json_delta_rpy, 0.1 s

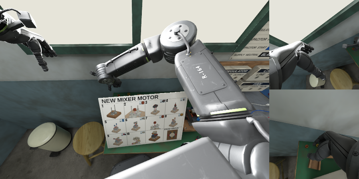R 546 -8 964, 5 26 -96, 70 -70 -16, 18, tips 13 18 105, 13 61 105, 5 37 62, -8 34 56, -18 32 50. L 499 178 1219, 0 0 -100, -100 0 0, 81, tips 13 10 103, 18 -89 104, 3 -90 105, -11 -90 102, -24 -88 86. Base. Camera 128 -23 1391, 63 -20 -75, -31 -95 0

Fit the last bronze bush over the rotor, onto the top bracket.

{"right": {"position": {"x": 10.0, "y": -6.2, "z": -19.0}, "rotation": {"roll": -1.1, "pitch": -1.1, "yaw": -1.8}}}
